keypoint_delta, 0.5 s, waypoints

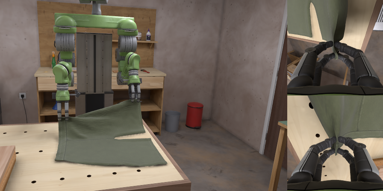R -406 483 1297, 3 99 -14, 27 -14 -95, 1, tips 18 -3 147, 18 14 147, -18 11 147, -18 -6 146. L -33 424 1492, 10 93 -36, -25 38 89, 1, tips 18 5 145, 18 -12 146, -18 -5 146, -18 11 144. Base. Camera 1478, 1 25 97, 100 -5 0

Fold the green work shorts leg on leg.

R506472476506499485503499494t500535474i500452463m500452462r500544463 L512454459506490475504491484t500470479i500545465m500543464r500459470 B500500500
